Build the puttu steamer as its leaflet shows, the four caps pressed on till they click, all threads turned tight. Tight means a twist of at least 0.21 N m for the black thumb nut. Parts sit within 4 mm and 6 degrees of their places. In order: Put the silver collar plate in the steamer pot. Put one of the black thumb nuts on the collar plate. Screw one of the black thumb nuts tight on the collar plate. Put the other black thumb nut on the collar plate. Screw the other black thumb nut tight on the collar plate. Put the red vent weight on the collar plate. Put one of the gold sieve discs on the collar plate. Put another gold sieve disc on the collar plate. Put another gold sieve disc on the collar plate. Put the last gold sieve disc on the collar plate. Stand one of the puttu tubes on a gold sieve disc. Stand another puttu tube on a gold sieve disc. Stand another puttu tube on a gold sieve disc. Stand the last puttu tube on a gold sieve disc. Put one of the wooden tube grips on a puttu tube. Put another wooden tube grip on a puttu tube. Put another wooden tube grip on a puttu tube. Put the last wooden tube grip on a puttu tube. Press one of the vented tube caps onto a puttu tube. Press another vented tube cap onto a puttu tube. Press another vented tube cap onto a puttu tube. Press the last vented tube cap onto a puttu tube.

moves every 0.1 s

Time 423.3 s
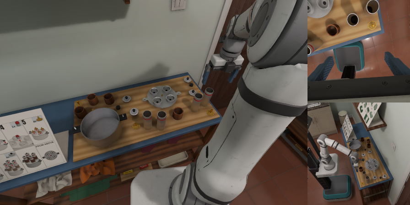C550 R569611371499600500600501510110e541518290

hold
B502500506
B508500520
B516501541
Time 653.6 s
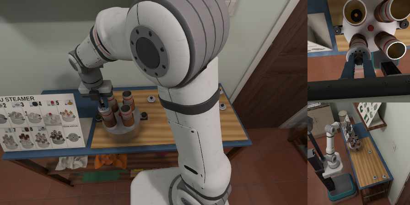C550 R445624347500600500600500505016e506522293

R500510501
R500508500
R500506500
hold
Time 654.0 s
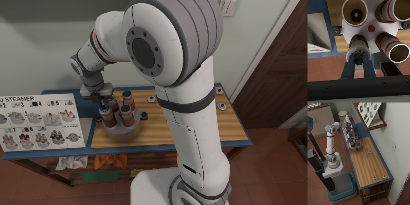C550 R445628347500600500600500505016e504523294

hold
R500505500
R500508500
R500511500
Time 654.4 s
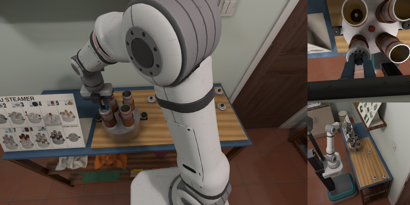C550 R444629347499600500600501505016e504523294

R500514500
R500515500
R500517500
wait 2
R500510500
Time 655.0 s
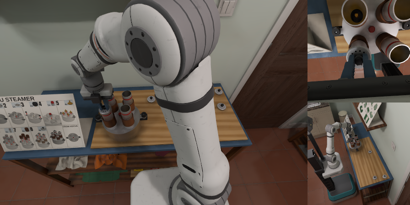C550 R444629347499600500600501505016e503523295

R500504500
R500500500
R500498499
R500497499
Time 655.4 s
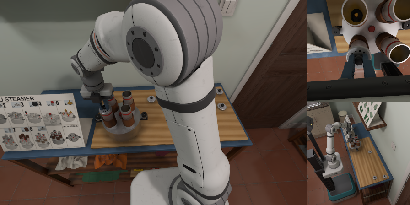C550 R445628346500600500600500505016e504523294

hold
hold
hold
R500502500
R500503500500500500516
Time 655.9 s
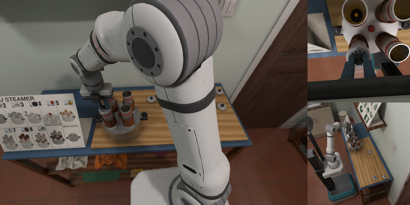C550 R445628346500600500600500505016e504523294

R500503500
hold
hold
hold
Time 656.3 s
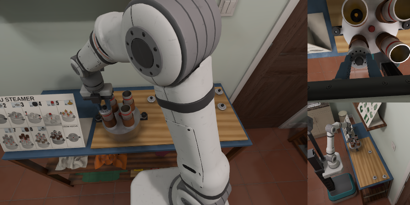C550 R445628347500600500600500505032e504523294

hold
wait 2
R502486502
R505472507
R516469519
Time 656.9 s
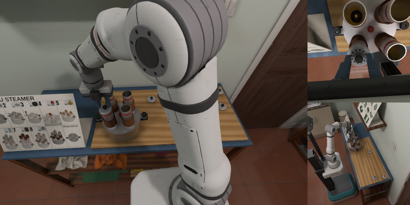C550 R446623348500600500600500505032e506522293

R526479532
R533492541
R535501544500500500506
R535508543
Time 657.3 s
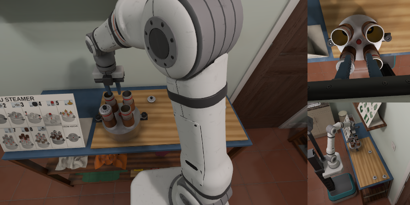C550 R457618362499600499600501505032e510522297

R535510543
R535512543
R535512543
R534512543
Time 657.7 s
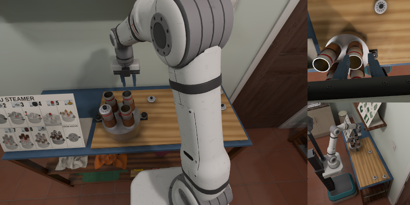C550 R469622378499600500600501505038e512525307

R534512543
R534512543500500499500
R534515541
R531523538
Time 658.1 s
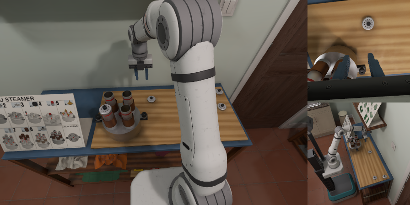C550 R485628397500600499600500506038e514531319

R527533533
R520543525
R514549517
R508553510
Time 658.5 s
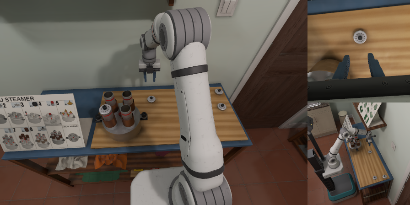C550 R493644408500600499600500505038e516540331

R504555505
R502554501
R500551500
R500540499
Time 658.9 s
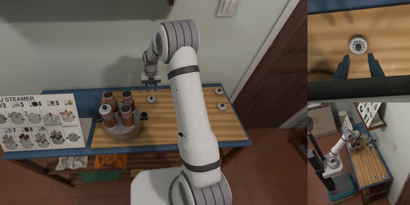C550 R495665409500600499600500505038e514549340

R500529499
R500514499
hold
hold
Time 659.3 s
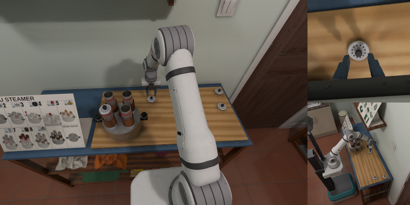C550 R495673409500600500600500505038e513553344

hold
R500500500
R500501500
R500506500
R500512501
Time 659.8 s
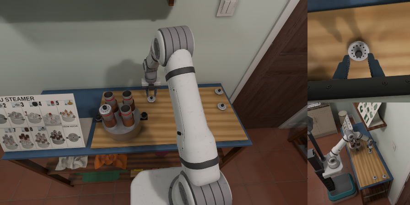C550 R494674409500600500600500505038e513553344

R500517501
R500517500
R500515499
R500512500
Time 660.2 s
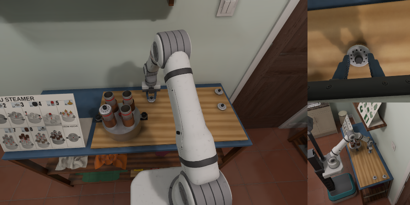C550 R494681410500600500600500505038e512557347

R500507500
hold
hold
R500501499500500500462
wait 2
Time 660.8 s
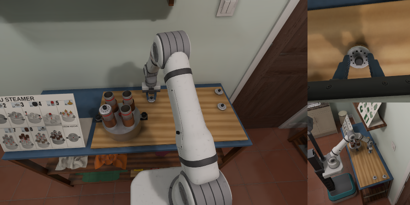C550 R494682410500600500600500505033e512558347

hold
hold
hold
hold
hold
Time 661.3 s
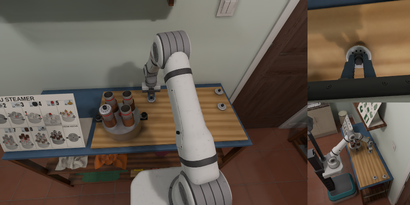C550 R494682410500600500600500505016e512558347

R500485500
R500467500
R500450501
R500445500
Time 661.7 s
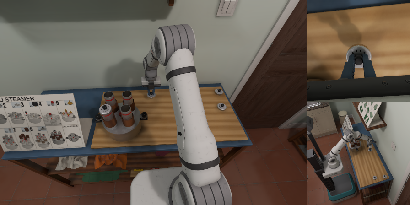C550 R494668410500600500600500505016e513552343

R500442501
R500442499
R498442495
R495445490
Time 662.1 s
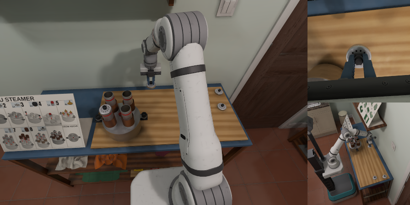C550 R494645408500600500600500505016e515541333

R490450480
R486456470
R481463461
R479469456
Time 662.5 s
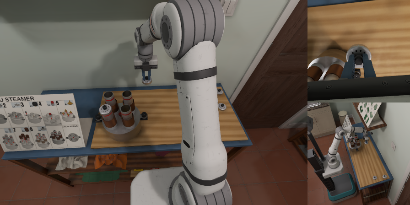C550 R488628396500600500600500505016e516531319

R477475453
R477479452
R476481451
R476481451
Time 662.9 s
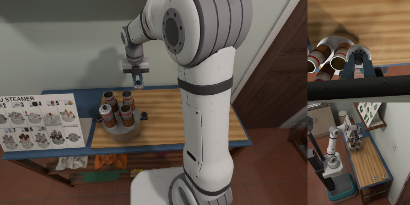C550 R479620376500600500600500505016e516523303

R476481451
R477483451
R477492452
R479502457
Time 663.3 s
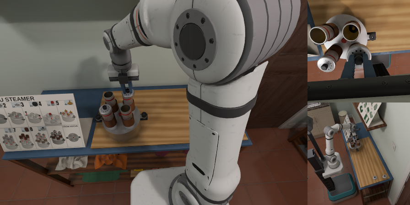C550 R469615357500600500600500505016e518518290

R486513472
R494518487
R498514497
hold
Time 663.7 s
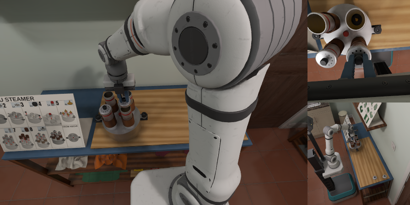C550 R467621351500600499600500505016e518518287

R500500500
hold
hold
R500506493
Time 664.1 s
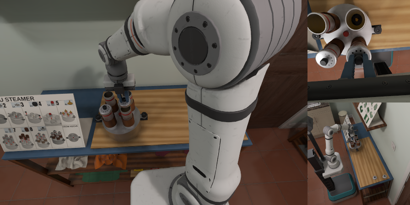C550 R467621351500600500600500505016e517518288

R500511487
R501512489
R500509496
R500509500
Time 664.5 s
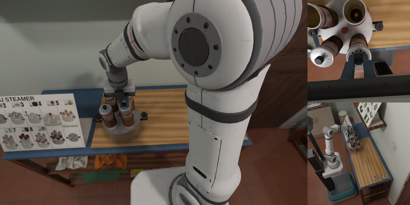C550 R467625348500600500600500505016e517518287

R500510500
R500508500
R500506500
R500503500
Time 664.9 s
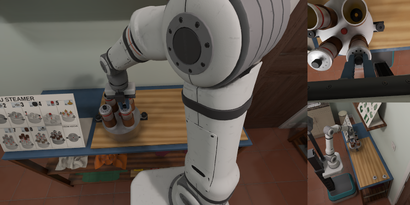C550 R467628348500600500600500505016e516519289

hold
hold
R500505500
R500508499
R500511499
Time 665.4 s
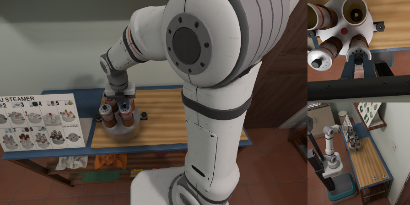C550 R467628348500600500600500505016e516519289

R500514500
R500515500
R500517500
hold
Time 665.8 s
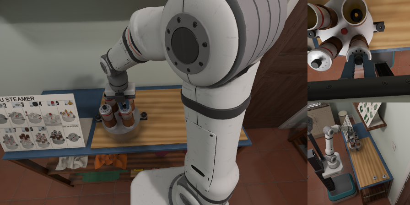C550 R467629348499600500600501505017e515519290

hold
R500510500
R500504500
R500500500
R500498499
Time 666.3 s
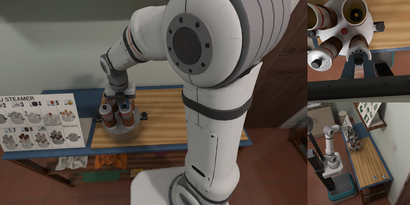C550 R467628348500600500600500505017e516519288

R500497499
hold
hold
hold
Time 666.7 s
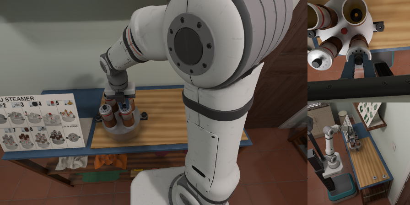C550 R467628348500600500600500505016e516518288

R500502500
R500503500500500500516
R500503500
hold
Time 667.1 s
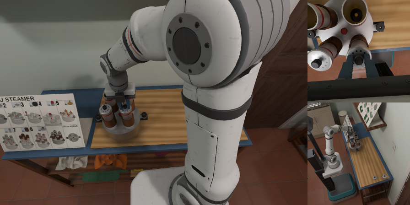C550 R467629348500600500600500505028e516519289

hold
hold
hold
R503486501
R509472503
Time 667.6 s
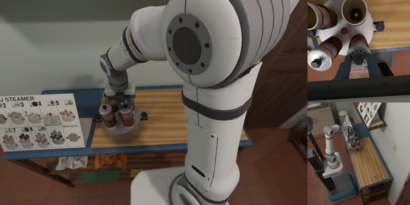C550 R467628348500600500600500505032e517518288

R525471508
R541482513
R551497516
R553506517
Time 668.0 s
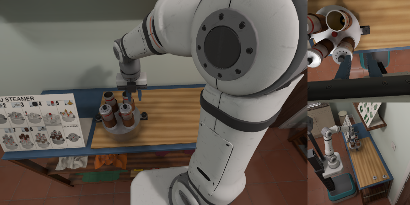C550 R481619352499600500600501505032e524517283

R553513517
R553516517
R553517517
R552517517500500499506
